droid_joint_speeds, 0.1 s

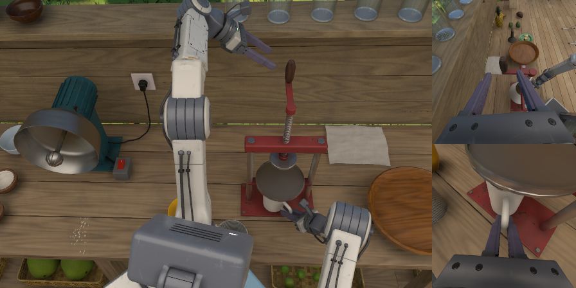R joints -30 73 91 109 43 20, 667 224 51, 3 76 -64, 100 -4 0, 12. L joints 50 19 67 50 89 96, 708 407 613, 63 -44 -64, -57 -82 0, 54. Torso joints 875. Camera 116 -162 1292, 35 50 -79, 78 -62 -5

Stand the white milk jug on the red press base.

[0.00, 0.15, -0.33, -0.19, -0.04, 0.26, 1.00, 0.00, 0.00, 0.00, 0.00, 0.00, 0.00, 0.32, 0.000]
